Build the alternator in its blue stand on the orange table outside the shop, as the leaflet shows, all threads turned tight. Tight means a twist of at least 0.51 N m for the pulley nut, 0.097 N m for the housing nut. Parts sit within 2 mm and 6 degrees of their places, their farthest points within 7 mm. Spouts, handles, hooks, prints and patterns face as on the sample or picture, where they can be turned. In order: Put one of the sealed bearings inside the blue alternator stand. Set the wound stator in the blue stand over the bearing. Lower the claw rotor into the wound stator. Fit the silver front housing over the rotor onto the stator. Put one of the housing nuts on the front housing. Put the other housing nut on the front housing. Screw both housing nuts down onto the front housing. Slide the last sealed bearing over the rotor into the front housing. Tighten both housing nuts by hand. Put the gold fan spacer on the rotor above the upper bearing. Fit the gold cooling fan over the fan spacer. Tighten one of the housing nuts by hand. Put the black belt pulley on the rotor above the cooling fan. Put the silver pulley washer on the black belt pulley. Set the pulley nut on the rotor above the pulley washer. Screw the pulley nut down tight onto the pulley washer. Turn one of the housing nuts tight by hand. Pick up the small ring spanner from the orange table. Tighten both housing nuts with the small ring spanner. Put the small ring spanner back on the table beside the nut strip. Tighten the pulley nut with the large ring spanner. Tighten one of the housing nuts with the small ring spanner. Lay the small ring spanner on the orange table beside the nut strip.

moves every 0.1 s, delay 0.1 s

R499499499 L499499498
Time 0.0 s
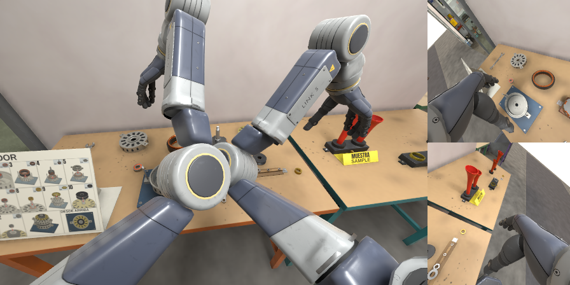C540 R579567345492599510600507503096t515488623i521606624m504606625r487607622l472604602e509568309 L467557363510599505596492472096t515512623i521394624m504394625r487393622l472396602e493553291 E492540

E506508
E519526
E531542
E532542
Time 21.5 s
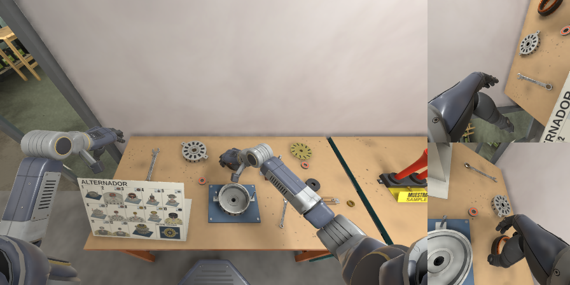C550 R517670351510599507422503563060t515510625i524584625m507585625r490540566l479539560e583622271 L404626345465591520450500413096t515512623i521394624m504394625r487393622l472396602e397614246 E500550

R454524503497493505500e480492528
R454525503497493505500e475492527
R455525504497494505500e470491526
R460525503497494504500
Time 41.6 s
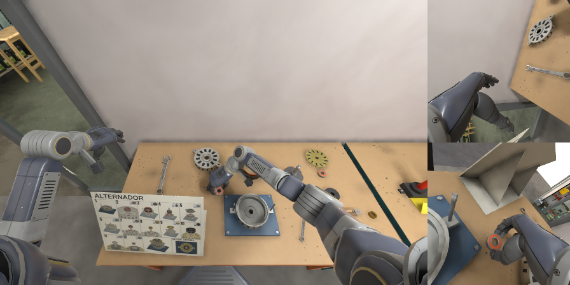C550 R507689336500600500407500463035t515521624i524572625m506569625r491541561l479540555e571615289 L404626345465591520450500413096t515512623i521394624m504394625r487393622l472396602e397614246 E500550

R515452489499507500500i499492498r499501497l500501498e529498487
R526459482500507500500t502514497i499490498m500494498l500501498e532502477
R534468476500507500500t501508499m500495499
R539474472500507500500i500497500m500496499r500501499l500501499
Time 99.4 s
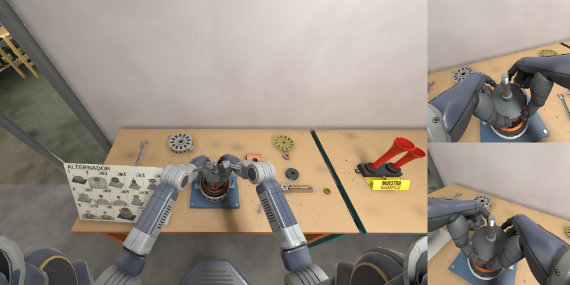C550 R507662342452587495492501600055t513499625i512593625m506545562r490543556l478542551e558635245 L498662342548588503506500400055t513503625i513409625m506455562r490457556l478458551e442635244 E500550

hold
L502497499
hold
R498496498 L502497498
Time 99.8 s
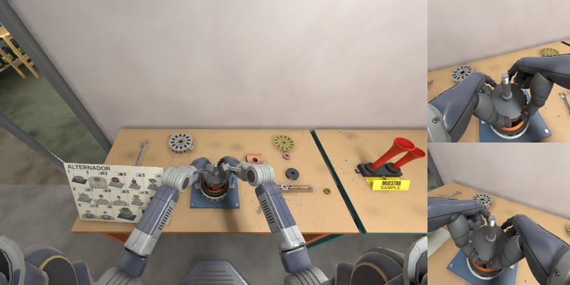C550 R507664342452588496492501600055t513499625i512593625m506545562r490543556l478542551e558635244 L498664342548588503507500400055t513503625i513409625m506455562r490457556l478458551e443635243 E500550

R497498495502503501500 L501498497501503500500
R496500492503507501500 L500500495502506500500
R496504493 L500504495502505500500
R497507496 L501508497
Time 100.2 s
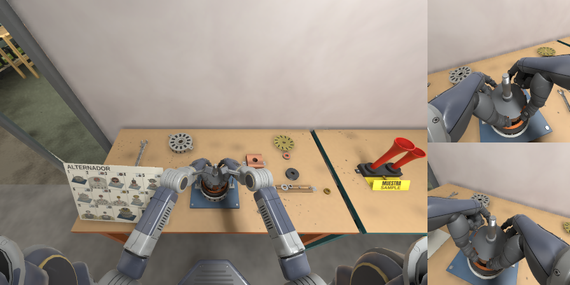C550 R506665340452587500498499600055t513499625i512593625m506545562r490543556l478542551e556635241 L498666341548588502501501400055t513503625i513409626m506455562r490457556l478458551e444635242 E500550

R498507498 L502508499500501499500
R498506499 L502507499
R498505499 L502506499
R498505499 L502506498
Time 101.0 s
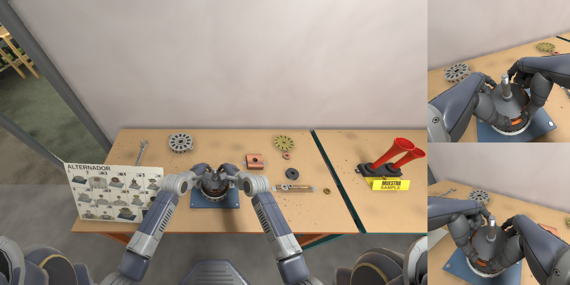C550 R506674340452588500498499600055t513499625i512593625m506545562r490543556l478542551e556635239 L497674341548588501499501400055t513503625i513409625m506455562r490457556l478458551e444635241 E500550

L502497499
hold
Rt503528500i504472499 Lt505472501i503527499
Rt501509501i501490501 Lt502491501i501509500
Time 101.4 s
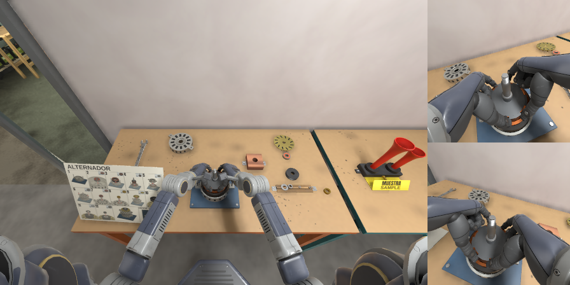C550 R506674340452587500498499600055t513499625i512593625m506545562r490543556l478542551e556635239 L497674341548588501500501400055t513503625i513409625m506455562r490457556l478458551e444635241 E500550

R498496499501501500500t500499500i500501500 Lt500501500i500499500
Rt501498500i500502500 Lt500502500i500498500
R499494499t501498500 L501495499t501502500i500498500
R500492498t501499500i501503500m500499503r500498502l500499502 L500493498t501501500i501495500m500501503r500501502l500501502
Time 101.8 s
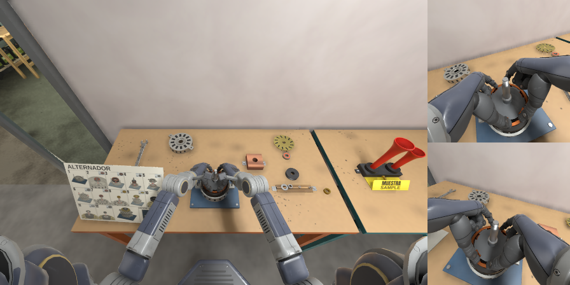C550 R506673340452587501499498600058t513497625i512595625m506545562r490543556l478542551e556635239 L498673341548588501500502400059t513505625i513407625m506455562r490457556l478458551e444635241 E500550

R500489499t501499500i502503500m500498507r500499504l500499503 L500490499t501499500i501495500m500501506r500501504l500501503
R501492500i502502500m500498508r500497504l501498505 L500492499i502497500m500500507r501503505l501502506
Rt501499500i502501500m500500507r500499505l501499503 Lt501500500i501499500m500500506r500501506l501500504
R500499499t501499500m500500505l500500503 Lm500500505l500500502
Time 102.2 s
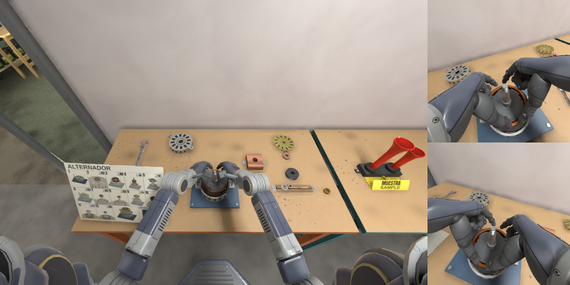C550 R506670341452587501499498600060t514495624i514598625m506543570r490540560l478540555e556635240 L498670341548588501500501400060t514504625i514402625m506456569r490460561l478460555e444635242 E500550

Rr500500504l500500502 Lt501501500m500501504r500499503l500500502
Rr500500502 Lr500500502
Rr500500502l500500501 Lm500500501
Rr500500502l500500501 Lr500501501l501500501
R501500498 L501499499
Rl501499501 Ll500500501
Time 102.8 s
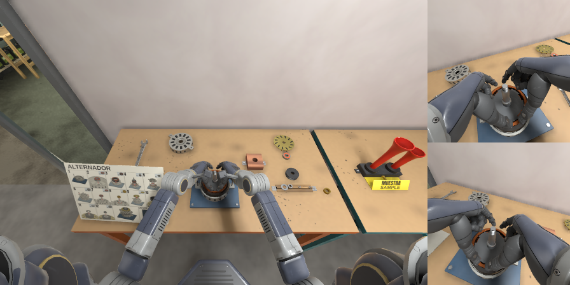C550 R506670340452587501499498600061t515495624i515598625m506543574r490540565l478540558e556635240 L498670341548588501500501400061t515505624i514402625m506457574r490460565l478460558e444635242 E500550

Rl501499501
Ll500501501
hold
R500499499500499500500t500508500i500491500 Lt500492500i500508500
R500499499500497499500t500512500i500487500 L499500499500502501500t500488500i500512500
R501500500500495498500t500511500i500488500 L499500499501505502500t500490500i500511500
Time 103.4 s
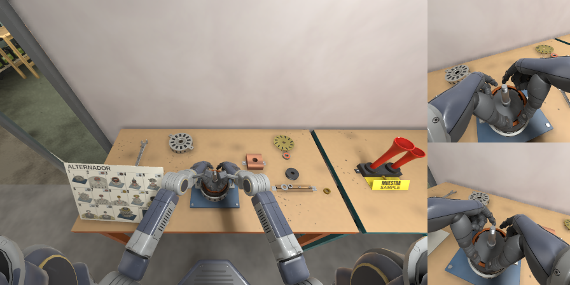C550 R506670340452587501498498600057t515497625i515595625m506543574r490540566l479539559e556635239 L498670341548588501500501400058t515503625i515404626m506456574r490460566l478461560e444635242 E500550

R501500500500493498500t500510500i500488500 L498500499501507503500t500490500i500511500
R502500501500492497500t500511500i500488500 L498500499500508503500t500490500i500512500
R502501501500491496500t500510500i500490500 L498500500500509503500t500490500i500511500e489498513
R501501501500491496500t500509500 L498500500500510504500t500491500i500505500
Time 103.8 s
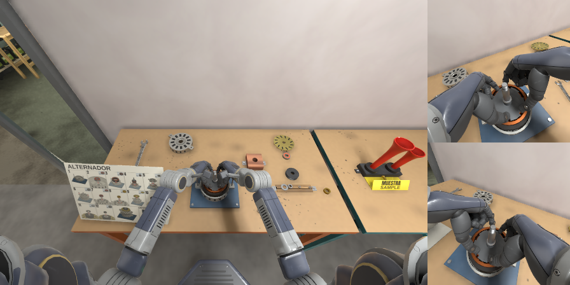C550 R506670340455589496489498599034t515512625i515578625m506543574r490540566l479539559e557635242 L497670341545589497490502400035t515489625i515420626m506456574r490460566l478461560e443635244 E500550

R501500500500491496500t500501500i500496500 L497501500500510504500t500500499i500503500
R501500500500491497500t501505499i501491499m500501498r500500498l500500498 L499501499500509503500t500496499i501509499m500500498r500499499l501499499
R501500500500493497500t500500499i500499500m500501501r499500500l500500501 L499500499500507503500t500501500i500501500m500500501r500499500l501500500
R501500500500494498500t500506499i500497499m500500501r500500499l501500500 L499499499500506502500t500495500i500504499m500500501
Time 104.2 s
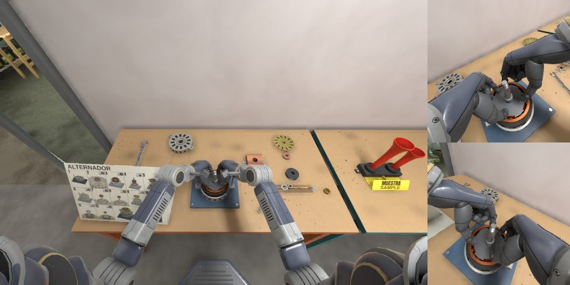C550 R507671341461591490475499597023t515519624i515570625m506543573r490540566l479539559e558635247 L496671341539592491476501403025t515483624i515428625m506457573r490460566l479461559e438634249 E500550

R501500499500496499500t500501500i500504500r500500501l500500501 L499499499500505502500t500498500i500497500r500500501
R501500500500498499500 Lt500497500i500502500
Lt500499500i500498500
Li500499500
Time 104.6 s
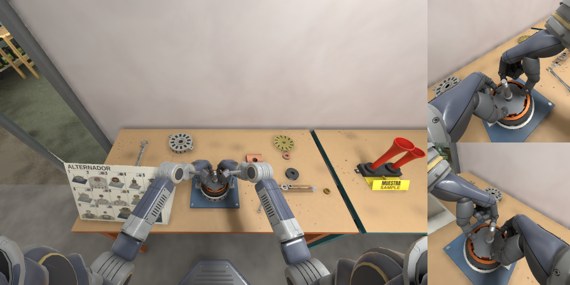C550 R508671341464592488469500595020t515522624i516571625m506543574r490540566l479539559e559634249 L496671341536593488469500405021t515479624i515429625m506457574r490460566l479461560e437633252 E500550

hold
hold
R500502498 L500502499
R500505498 L500505498
R500506498 L500506498
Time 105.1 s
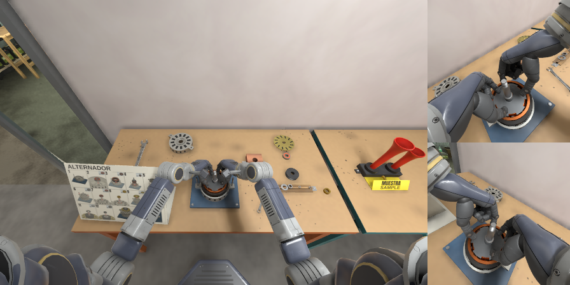C550 R508672341464593488469500595021t515522624i516572625m506543574r490540566l479539560e559634249 L496672341536593489469500405021t515479624i515428625m506457574r490460566l479461560e437633252 E500550

R500506499 L500506498
R500506499 L500507498
R500506498 L500506499
R500506498 L500506499
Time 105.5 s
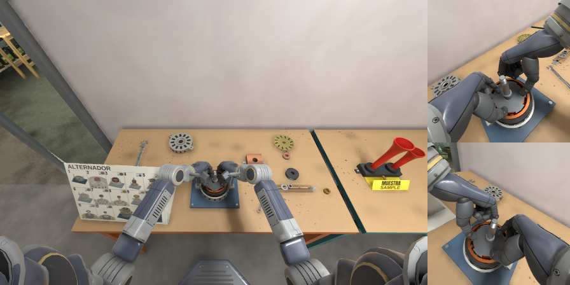C550 R508675341464592488469500595021t515522624i516572625m506543574r490540566l479539560e559634249 L496675341536593488469500405021t515479624i515428625m506457574r490460566l479461560e437633251 E500550

R500508498 L500508498
R500510498 L500511498
R500512498t500505500i500495500m500500499r500500499l500500499 L501513498
R499513498t500511498i501489498m500500497r500500497l501500497 L501513498t500493499i500505499m500500499r500500499l500500499
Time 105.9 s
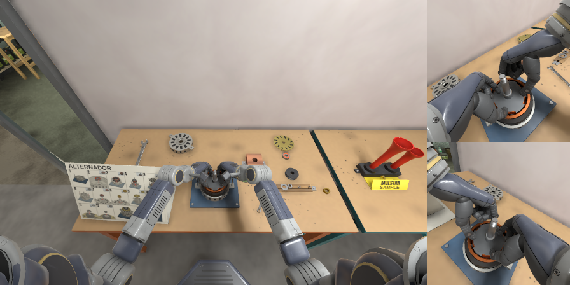C550 R508675342463592489469499595021t516522624i516573625m506543574r490540566l479539560e559634250 L496675342536593490470501405023t515480624i516428625m506457574r490460566l479461560e437634252 E500550

Rt500516497i501484496 Lt500491499i499506500m500500497r500500497l500500498
Rt499512498i501489498m500500497r500500497l501501497
Rt497503500i499499500m500500497r500500497 Lm500500497r500500497l500499498
R499508500t496495502i499507502m500500497r500500497l500500498 L501511498
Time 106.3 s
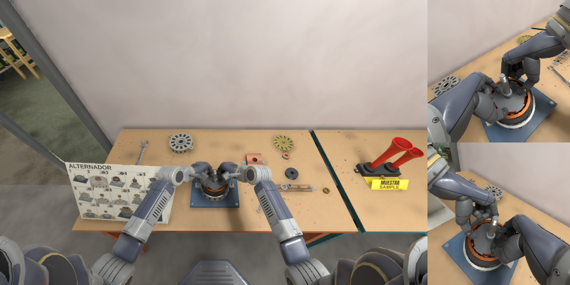C550 R508676342463592489469500595003t520533622i517559622m506543571r490540563l479539556e559634251 L496675343537593491470502405024t515481624i516428625m506457572r490460564l479461558e437634252 E500550

R499499499t496493502i499509502m500500497r500500497l500500498 L501502498l500499498
R502488499t496491502i499510502r500501498l500501498 L499492498m500500499r500499499
R513477501i499507502m500501500r499502500l500501500 L488480500t501492499i501506499m500500498r500499499
R524471500t499493501i499506501m500500506r500500504l500499503 L476471501t500504501i500495501m500500505r500500504l500502503
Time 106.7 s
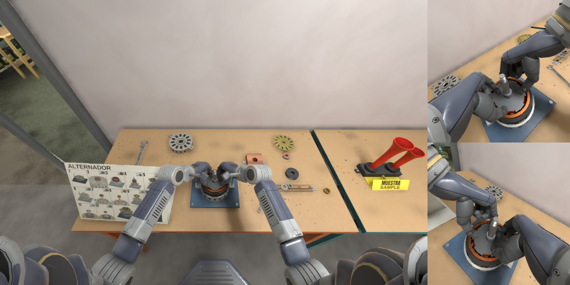C550 R508674341464592488469501595012t516528623i516567624m506543567r491540560l479540554e559634249 L496674341536593489469500405015t515475624i515432625m506457570r490459562l479460556e438634251 E500550

R525474498t499495501i499504501m500500506l500499503 L475474499i499494501
R514486498m500500505r500500502 L486485498r500501503
R504496499r500500502l500500502 Lr500500501l500499501
L499500500t500501500
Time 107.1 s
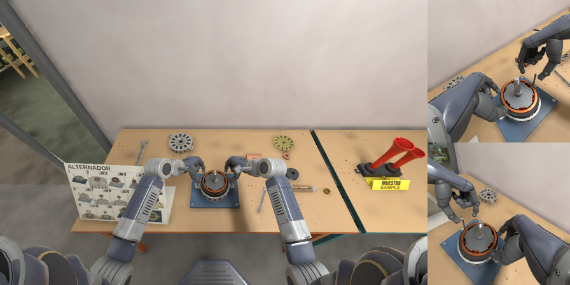C550 R517664341464592488469500595022t515521624i515573625m506543573r490540563l479540556e559634249 L487664341536593489469500405020t515478625i515428626m506457574r490460565l478462559e437634250 E500550

Rm500500501r500500502l500500502
Rr500500502
hold
R502498498l501500501 L499498498
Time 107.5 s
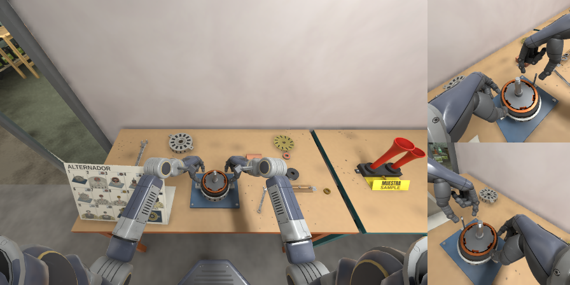C550 R517665341464592488469500595022t515521624i515573625m506543574r490540565l478540559e559634248 L487665341536593488469500405021t515478625i515427626m506457574r490460566l478461559e437633250 E500550

R506496498 L495495499
R508495498 L492493499
R505497499 L494495499
R502499499
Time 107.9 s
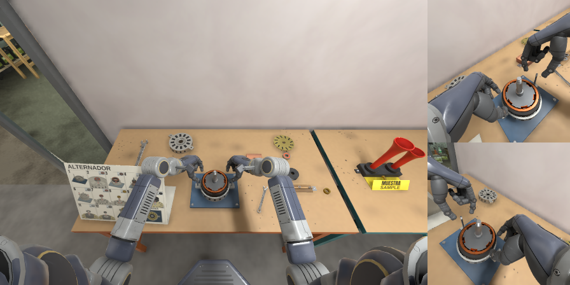C550 R519663341464592488469500595022t515521624i515573625m506543574r490540566l479539560e559634248 L485663341536593489469500405021t515479625i515427626m506457574r490460566l478461559e437633250 E500550

hold
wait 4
R500500500
hold
hold
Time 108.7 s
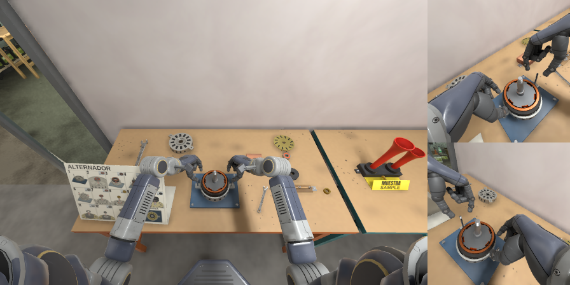C550 R519663341464592488469500595022t515521624i515573625m506543574r490540566l479539560e559634248 L484662341536593489469500405021t515479625i515427626m506457574r490460566l478461559e437633250 E500550

R500491499 L500488499
R500481499 L500476499
R500473499 L500464499
R500470498 L500457499
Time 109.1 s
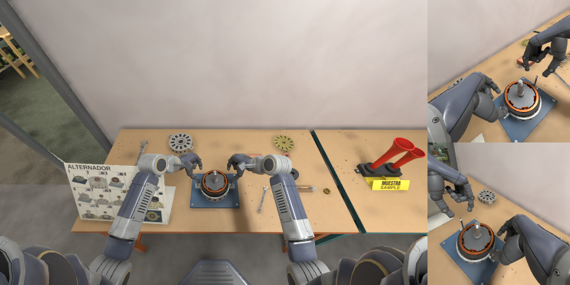C550 R519659341464593488469500595022t515521624i515573625m506543574r490540566l479539560e560634249 L484658341536593489469500405021t515479625i515427626m506457574r490460566l478461559e435633251 E500550

R500474499 L500454500
R500482499 L500456499
R500491499 L500465499
L501476499
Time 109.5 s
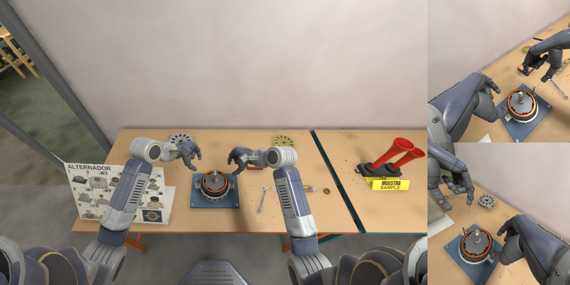C550 R519649341464593488469500595022t515521624i515573625m506543574r490540566l479539560e561634253 L484639341536593489469500405021t515479625i515427626m506457574r490460566l478461559e430630260 E500550

L501488499
L500496498
Le496499501
hold
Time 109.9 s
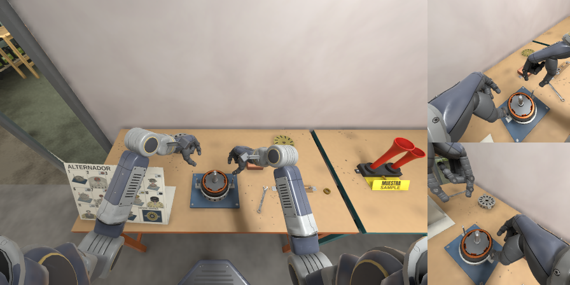C550 R519648341464593488469500595022t515521624i515573625m506543574r490540566l479539560e561633253 L485632341536593488469500405021t515479625i515427626m506457574r490460566l478461559e429628264 E500550

hold
hold
hold
B502502500
B506508500
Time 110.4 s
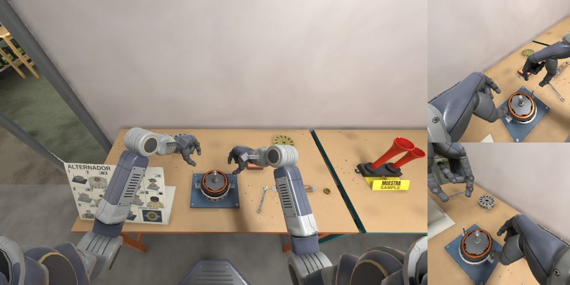C550 R519648341464593488469500595022t515521624i515573625m506543574r490540566l479539560e561633253 L484632341536593488469500405021t515479625i515427626m506457574r490460566l478461559e428628264 E500550

B513516500
B520524500
B527531500
B532538501
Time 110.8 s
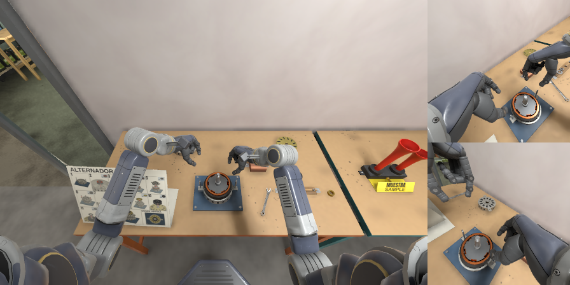C550 R519648342464592488469500595022t515521624i515573625m506543574r490540566l479539560e560634256 L484632342535593489469500405021t515479625i515427626m506457574r490460566l478461559e426628266 E500550

B536544501
B539548500
L500499498 B542550500
B543550501
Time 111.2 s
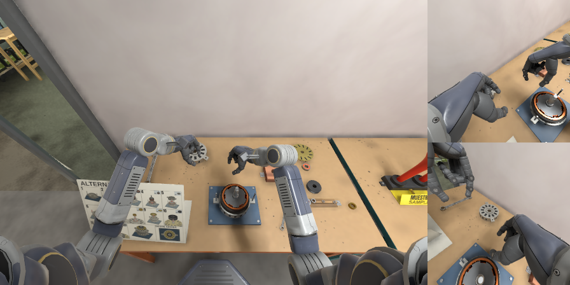C550 R519648341464592488469500595022t515521624i515573625m506543574r490540566l479539560e561633254 L484632341536593488469500405021t515479625i515427626m506457574r490460566l478461559e427628265 E500550

B543550501
B541549500
B539547500
B535543501
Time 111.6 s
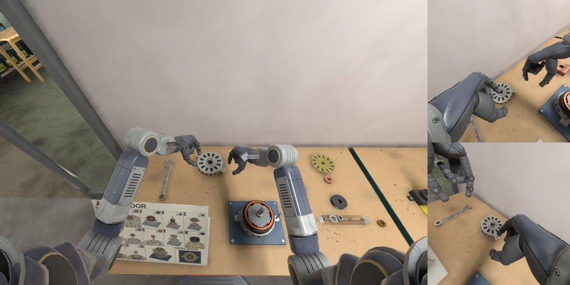C550 R519648341464593488469500595022t515521624i515573625m506543574r490540566l479539560e562633253 L485632341536593488469500405021t515479625i515427626m506457574r490460566l478461559e428628264 E500550

B531537501
B525530500
B519523500
B513515500
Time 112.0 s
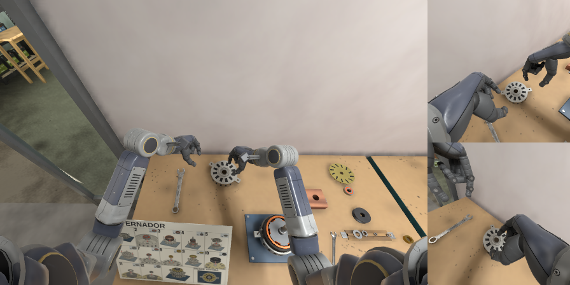C550 R520648340464593488469501595022t515521624i515573625m506543574r490540566l479539560e563633252 L485632341536593488469500405021t515479625i515427626m506457574r490460566l478461559e429628263 E500550

B506507500
hold
hold
hold
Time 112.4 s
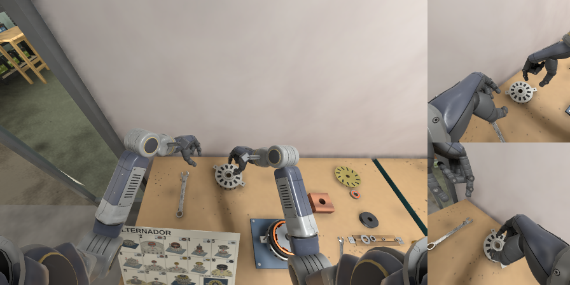C550 R520648340464593488469500595022t515521624i515573625m506543574r490540566l479539560e562633252 L485632340536593488469500405021t515479625i515427626m506457574r490460566l478461559e429628263 E500550

hold
hold
hold
hold
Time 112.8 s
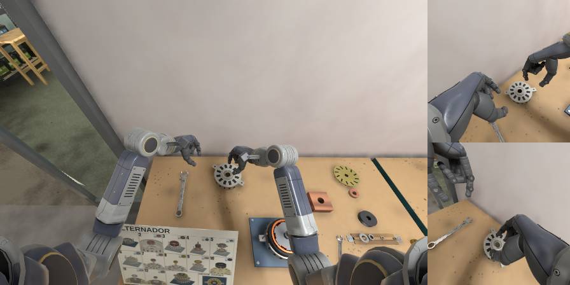C550 R519648341464593488469500595022t515521624i515573625m506543574r490540566l479539560e561633254 L484632341536593488469500405021t515479625i515427626m506457574r490460566l478461559e427628265 E500550

hold
hold
R501491498500503501500t500498500i500502500 L501486498500501501500t500501500i500499500
R502483499500507501500t500496500i500504500 L500471499501502501500t500505500i500496500
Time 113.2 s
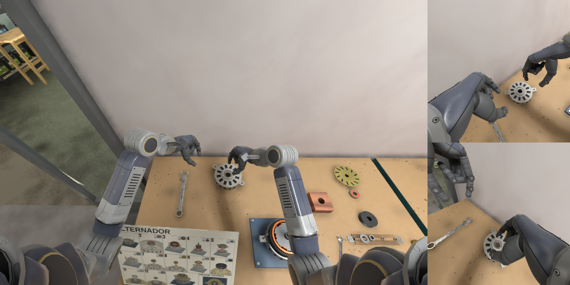C550 R519648341464593488469500595022t515521624i515573625m506543574r490540566l479539560e561633253 L485632341536593488469500405021t515479625i515427626m506457574r490460566l478461559e428628264 E500550

R509481501501510502500 L500457500501503502500
R517484503501512503500 L502454503501504502500
R525490505500513503500 L510472513502506503500
R530499506500514503500 L517499524502507504500
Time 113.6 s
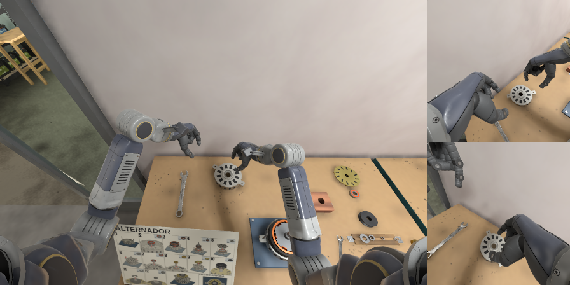C550 R523641342460591494483499598028t515517624i515577626m506543574r490540566l479539560e561634253 L485616342533594488465501406028t515483625i515424626m506457575r490460566l478461559e424621277 E500550

R529512505501514503500 L519523527502507504500
R523522504501514503500 L517538526502505503500e507499505
R514526501500514502500 L515545524501504502500
R507525499500514502500 L514546524501504502500
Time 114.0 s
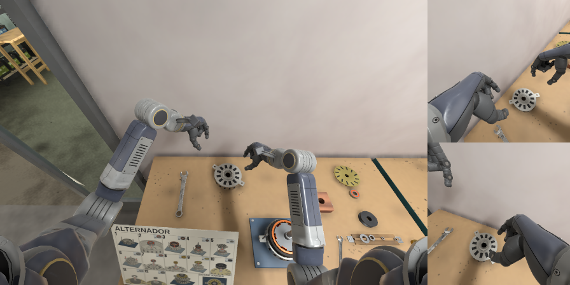C550 R534645345455589503504498600028t515517624i515577626m506543574r490540566l479539560e558634247 L492623353526596488456500410028t515483625i515423626m506457575r490460566l478461559e425617284 E500550

R504527498501514503500 L514547523502504502500
R503530499501514503500 L514548522502504502500
R502533498501514502500 L513550519502504502500
R500535498501514502500 L511551517502504502500
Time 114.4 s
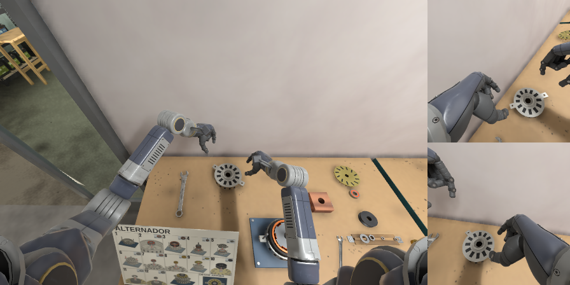C550 R537657345453587513525498597028t515517624i515577626m506543574r490540566l479539560e554635238 L498643364523597487451500413028t515483625i515423626m506457575r490460566l478461559e430617287 E500550

R499537498501514503500 L508553512502503502500
R500537498501514503500 L505554508502503502500e511500503
R500535497501514503500 L503555503502504502500e511501502
R499532497501512502500 L501552500502504502500e512501500
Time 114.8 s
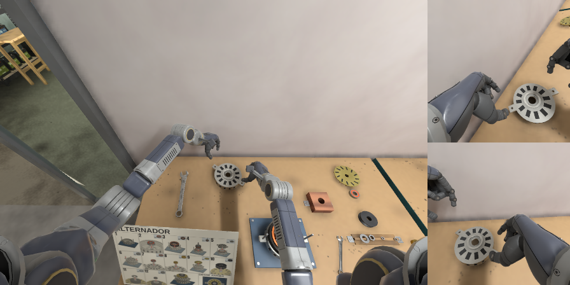C550 R537673345454585524544499590028t515517624i515577626m506543574r490540566l479539560e551634231 L502665370519597487446500416028t515483625i515423626m506457575r490460566l478461559e436617289 E500550

R500525498500509501500 L499543498502502502500
R501516499500507501500 L499529498502501502500
R501507499 L499515498501501501500
R500502499
